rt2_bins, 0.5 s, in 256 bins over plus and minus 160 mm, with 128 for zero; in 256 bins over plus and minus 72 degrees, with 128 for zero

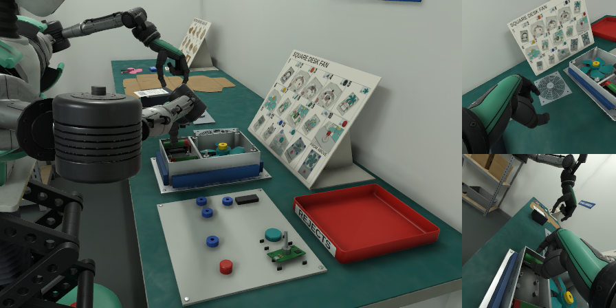R 416 12 86, 2 40 -92, 2 92 40, 11, tips 15 28 124, 15 66 125, 7 42 73, -10 40 65, -22 39 59. L 465 244 169, -3 -29 -96, -99 10 0, 29, tips 15 -16 125, 15 -77 125, 6 -44 74, -10 -40 66, -21 -39 60. Base. Camera 288 -856 433, 29 86 -42, 95 -31 2

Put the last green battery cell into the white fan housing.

0 130 129 129 120 128 129 239 127 131 128 128 125 128 128 128 128 128 128 128 128 128 128 128 128 128 128 128 128 176 128 128 128 128 128 128 128 128 128 128 128 128 128 128 128 128 128 128
